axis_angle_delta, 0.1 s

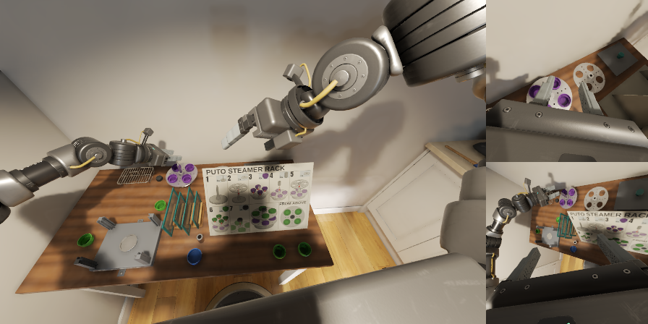R 394 -78 1302, 39 50 -77, 27 -86 -42, 110. L 688 193 1029, 51 -57 -64, -75 -66 -1, 47. Base. Camera 128 -14 1537, 67 -12 -73, -18 -98 0

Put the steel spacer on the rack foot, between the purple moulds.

right position: 0.0 0.0 0.0
left position: -5.1 -2.5 0.0; rotation: -0.76 -0.32 0.56 1.1
base: 0.0 0.0 0.0
